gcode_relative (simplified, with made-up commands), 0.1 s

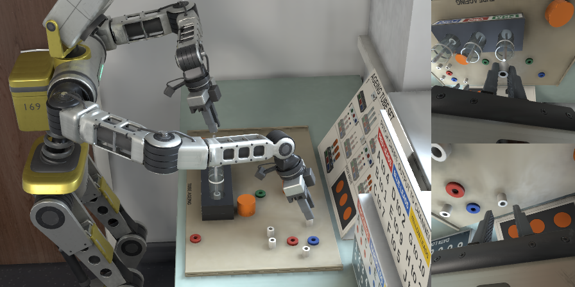R 648 -331 60, 37 -6 -93, 16 99 0, 36. L 416 -101 181, 28 -9 -96, 31 95 0, 17. Base. Camera 408 -1764 1214, 0 84 -55, 100 -3 -3

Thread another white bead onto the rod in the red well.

T1 G91 G1 X0.4 Y-0.1 Z-0.3
T2 G91 G1 X0.0 Y0.0 Z0.0 A0.0 B0.0 C0.0 S0.0
